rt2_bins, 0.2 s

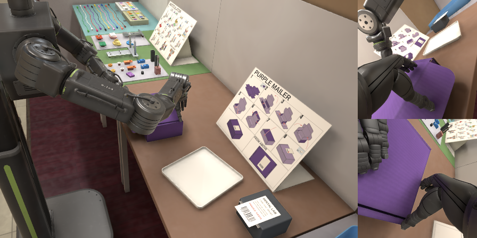R 555 -71 73, 11 -25 -96, 28 94 -21, 81, tips 12 -11 103, 17 89 104, 3 89 106, -11 90 102, -23 87 86. L 402 -48 76, 28 -22 -94, -73 58 -35, 81, tips 14 13 101, 18 -89 104, 3 -89 105, -11 -90 102, -24 -88 86. Base. Camera 122 -1001 807, 34 73 -59, 92 -38 6

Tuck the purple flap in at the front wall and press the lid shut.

0 128 128 128 128 128 128 0 128 129 128 128 128 128 128 128 128 128 128 128 128 128 128 132 129 127 122 120 130 0 128 127 128 128 128 128 128 128 128 128 128 128 128 128 128 128 128 128
